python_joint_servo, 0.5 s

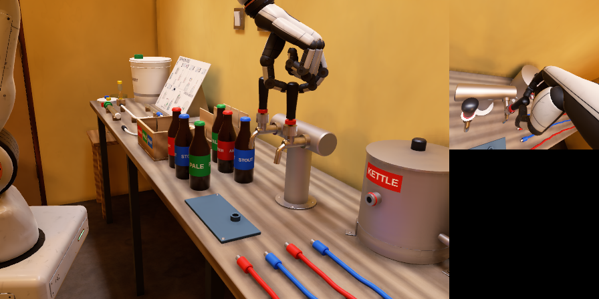R joints -21 7 88 -40 63 24, 660 174 307, 0 1 -100, 98 -20 0, 10, tips 24 44 154, 25 87 156, 9 63 89, -14 60 80, -31 59 72. Torso joints 412. Base. Camera 449 -704 467, 7 95 -31, 100 -6 1
arm.servo_j([-0.361, 0.128, 1.538, -0.693, 1.103, 0.415])
arm.gripper.move(0.010)
arm.move_thumb(0.024, 0.044, 0.154)
arm.move_index(0.025, 0.087, 0.156)
arm.move_middle(0.009, 0.063, 0.089)
arm.move_ring(-0.014, 0.060, 0.080)
arm.move_little(-0.031, 0.059, 0.072)
torso.move(0.412)
base.move(0.000, 0.000, 0.000)

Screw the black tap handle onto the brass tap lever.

arm.servo_j([-0.500, 0.392, 1.194, -1.245, 1.874, 0.969])
arm.gripper.move(0.000)
arm.move_thumb(0.025, 0.053, 0.151)
arm.move_index(0.027, 0.078, 0.152)
arm.move_middle(0.009, 0.063, 0.090)
arm.move_little(-0.031, 0.059, 0.073)
